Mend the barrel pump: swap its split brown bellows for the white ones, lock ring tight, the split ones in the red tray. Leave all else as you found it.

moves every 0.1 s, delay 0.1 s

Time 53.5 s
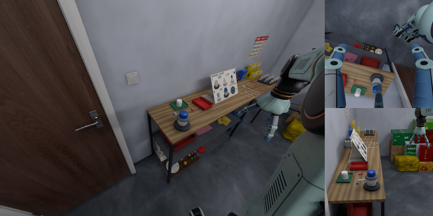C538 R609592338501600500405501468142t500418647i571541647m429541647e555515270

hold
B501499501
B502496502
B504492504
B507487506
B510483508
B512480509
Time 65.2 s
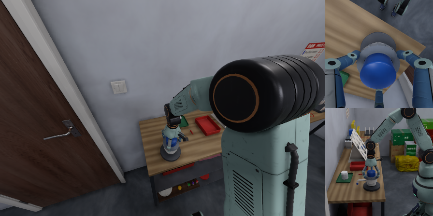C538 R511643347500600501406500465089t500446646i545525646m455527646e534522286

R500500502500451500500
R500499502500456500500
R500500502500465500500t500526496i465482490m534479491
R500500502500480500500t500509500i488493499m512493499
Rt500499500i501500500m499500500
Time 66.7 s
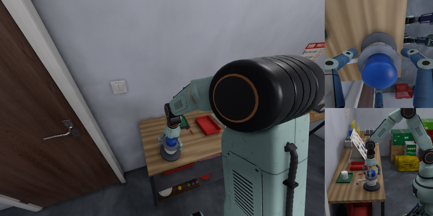C538 R512643348500600500466500406110t500438646i555531647m446532646e534523286

R500500501500540500500
R499500501500549499500
R499500500500552499500
R500500500500552500500
R501500500500552500500
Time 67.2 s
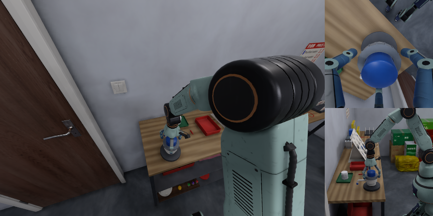C538 R511643348500600500404500472110t500438646i555531647m446532646e534523286

R500500500500552500500
R500500500500553500500
R500500500500552500500
R500500500500553500500
R500500500500552500500
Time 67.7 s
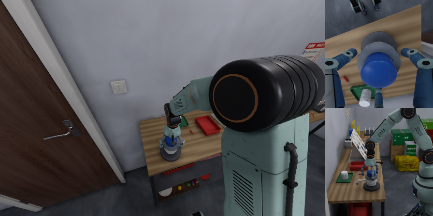C538 R512643348500600500419500559110t500438646i555531647m446532646e534523286

R500500500500552500500
R500500500499553500500
R500500500499553500500
R500500500500553499500
R500500500500552499500
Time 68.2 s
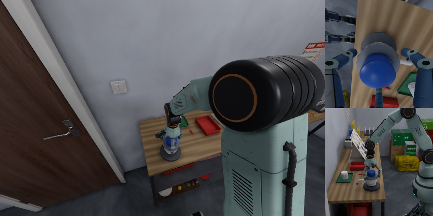C538 R512643348500600500507500600110t500438646i555531647m446532646e534523286

R500500500500552500500
R500500500500553500500
R500500500500553499500
R500500500500552499500
R500500500500552500500
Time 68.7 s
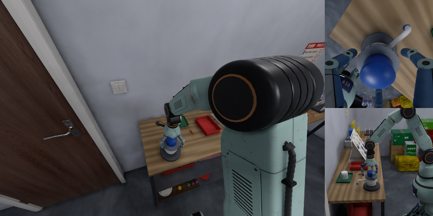C538 R512643348500600500592500538110t500438646i555531647m446532646e534523287

R500500500500552500500
R500500500500551499500
R500500500500544499500
R500500499500534500500t500506500i496498500m505497500
R500500499500519500500
